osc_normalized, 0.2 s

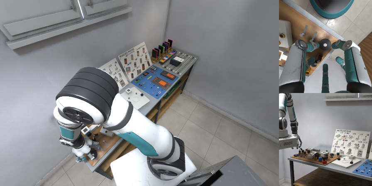R 341 331 115, 0 0 -100, 0 100 0, 67, tips 0 -42 147, 39 -13 147, 24 33 147, -24 33 147, -39 -13 147. Base. Camera 10 152 904, 58 -32 -75, -48 -88 0

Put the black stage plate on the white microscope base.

[0.001, 0.002, -0.124, 0.000, 0.000, 0.000, 0.15, 0.000, 0.000, 0.000, 0.000, 0.000, 0.000, 0.000, 0.000, 0.000, 0.000, 0.000, 0.000, 0.000, 0.000, 0.000, 0.000, 0.000, 0.000]
